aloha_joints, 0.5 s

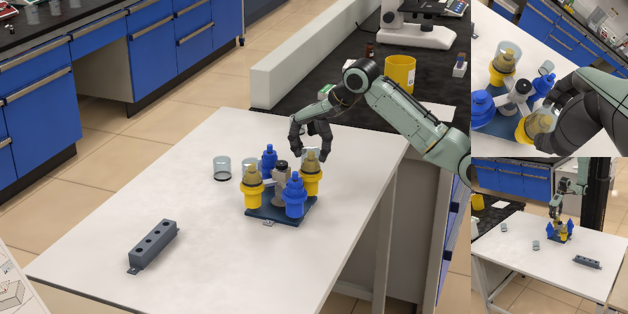R joints -17 -7 132 -4 -88 6, 473 125 978, 0 0 -100, 99 17 0, 47, tips 20 21 149, 31 87 150, 8 87 150, -13 51 67. Torso joints 741. Base. Camera -545 1249 1755, 68 -58 -46, -66 -75 -3
[-0.298, -0.129, 2.298, -0.076, -1.529, 0.103, 0.41, 0.020, 0.021, 0.149, 0.031, 0.087, 0.150, 0.008, 0.087, 0.150, -0.013, 0.051, 0.067, 0.741, 0.000, 0.000, 0.000]

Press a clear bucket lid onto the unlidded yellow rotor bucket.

[-0.266, -0.047, 2.366, -0.057, -1.678, 0.068, 0.62, 0.020, 0.009, 0.149, 0.031, 0.101, 0.150, 0.008, 0.102, 0.150, -0.013, 0.050, 0.075, 0.741, 0.000, 0.000, 0.000]
